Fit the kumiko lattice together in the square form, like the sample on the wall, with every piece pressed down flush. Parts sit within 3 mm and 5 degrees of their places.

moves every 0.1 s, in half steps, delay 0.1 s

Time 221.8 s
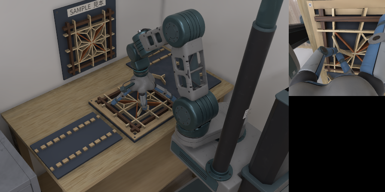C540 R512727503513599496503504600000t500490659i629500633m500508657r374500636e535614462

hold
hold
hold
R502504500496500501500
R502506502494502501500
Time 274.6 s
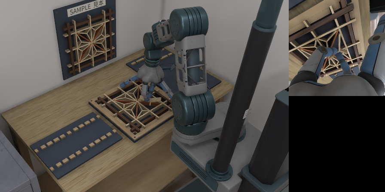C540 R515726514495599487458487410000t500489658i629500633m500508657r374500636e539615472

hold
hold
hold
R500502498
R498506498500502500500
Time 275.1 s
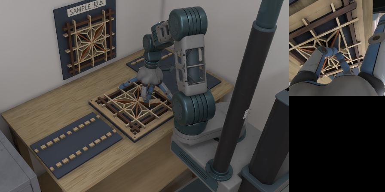C540 R515727514495599487459486410000t500489658i629500633m500508657r374500636e539616472

R498510498
R498510498
R502508500
R508504501500498500500
R512502502500496500500
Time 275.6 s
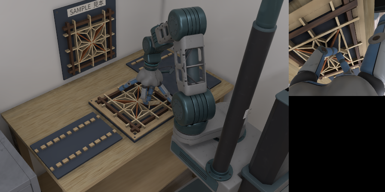C540 R515729514495599487459486410000t500489658i629500633m500508657r374500636e539616473

R510502502500496500500
R506504503
R502506502
R498504502500504498500
R496502501502506498500
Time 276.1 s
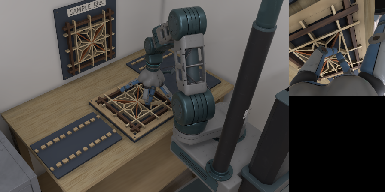C540 R516730514495599487461486409000t500489658i629500633m500508657r374500636e539616474

R496502499507504497500
R496504497511502494500
R497504495513500494500
R499504494513500496500
R501502496509500497500
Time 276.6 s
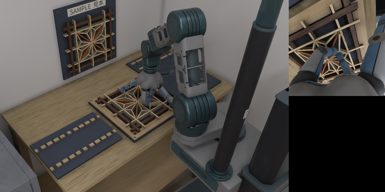C540 R515731514499600495458495410000t500489658i629500633m500508657r374500636e538616471

hold
hold
hold
hold
Rt500494500m500505500
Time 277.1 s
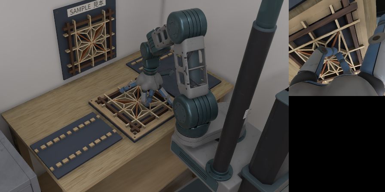C540 R515732514499600498458498409000t500489658i629500633m500508657r374500636e538616469

Rt500491500m500506501
Rt500492499
Rt500495500m500505501
Rt500497501m500501500
Rt500501503m500499500
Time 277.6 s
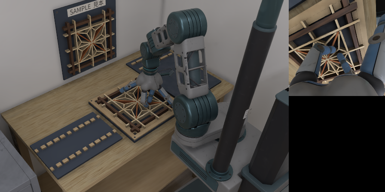C540 R515731514499600498458498409013t500482657i629500633m500514658r374500636e538616469

Rt500505502
Rt500509501
hold
hold
Rt500498500
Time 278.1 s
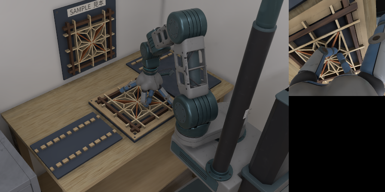C540 R515732514500600498458498409003t500490659i629500633m500513658r374500636e538616469

Rt500496499m500501500
Rt500496499
R504496499
R513494494502498500500
R520494491502498498500t500499500
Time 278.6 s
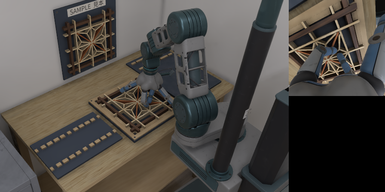C540 R516731514499600498458498409008t500487658i629500633m500513658r374500636e538616469

R522498488502498498500
R518502491502498498500
R511506496
R502506500
R500504500
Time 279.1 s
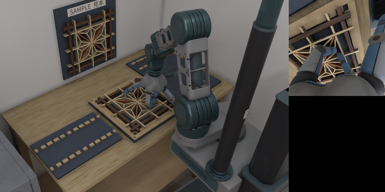C540 R520731512500600500459500409008t500486658i629500633m500513658r374500636e540615466

R500498500m500501500
R500492500
R500490500
hold
hold
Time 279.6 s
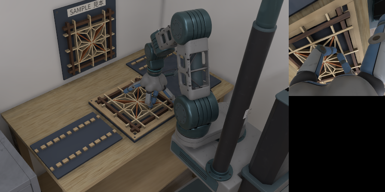C540 R520730511500600500459500409009t500486658i629500633m500514658r374500636e541614465

hold
R500474500
R500446502
R503420507
R505408517500502500500
R512414545
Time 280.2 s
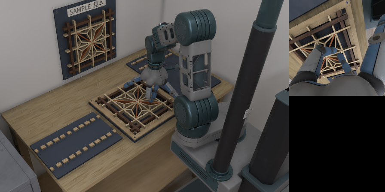C540 R520720512500600500459500409009t500486658i629500633m500514658r374500636e543612459

R520432573498502500500
R524454596498502500500
R528472606
R530480607500502500500
R530482607500504500500
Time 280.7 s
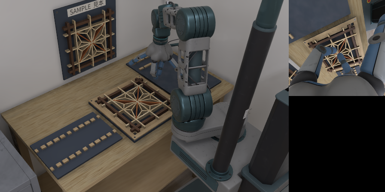C540 R525704531500600500458500409009t500486658i629500633m500514658r374500636e543612467

R528482605
R527484600e496526579
R522486581502502502500
R515490553
R509494530
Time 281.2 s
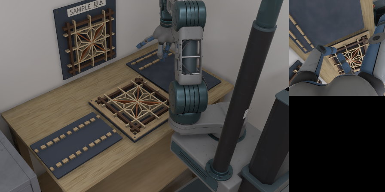C540 R532699557500600499456499410009t500486658i629500633m500514658r374500636e542617488

hold
R500500500
hold
hold
Rt500492498i495500505m500506500r511500509
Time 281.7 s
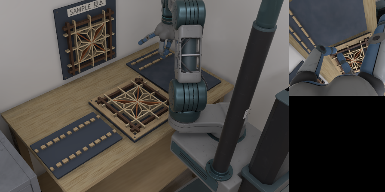C540 R534699561500600500455500411009t500486658i629500633m500514658r374500636e542617491

Rt500490500i488500511r513500510
Rt500474508i488500511m500515505r513500510
Rt500474507i487500510m500515505r513500509
Rt500473505i487500510m500515504r512500508
Rt500472501i486500509m500515503r511500507
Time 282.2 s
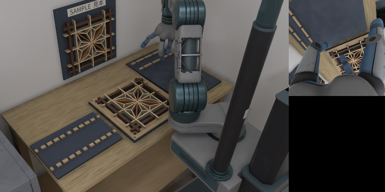C540 R534699561499600500455500411050t500459664i615500645m500529662r390500648e542617491

Rt500472499i486500508m500515502r511500506
Rt500472497i491500505m500516502r511500506
Rt500473494i491500504m500516501
Rt500478495i492500504m500516501
Rt500486496i493500503m500516500
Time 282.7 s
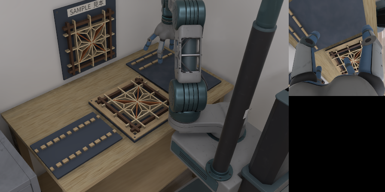C540 R534699561499600500455500411115t500417661i599500655m500550665r405500657e542617491

Rm500516499
Rt500498499m500516498r501500500
Rm500516497
Rm500516497
Rm500516496
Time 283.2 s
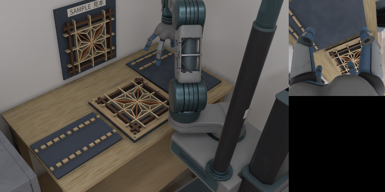C540 R534699561499600500455500411148t500407658i594500658m500573663r407500657e542617491

Rm500514496
Rm500512496
Rm500509497
hold
hold
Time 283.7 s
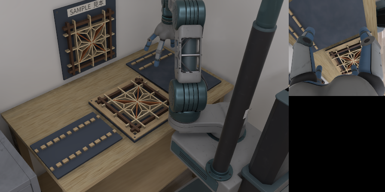C540 R534699561499600500455500411160t500407658i593500658m500592658r407500657e542617491

hold
hold
hold
hold
hold
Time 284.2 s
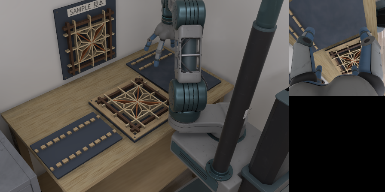C540 R534699561499600500455500411160t500407658i593500658m500593657r407500657e542617491

done
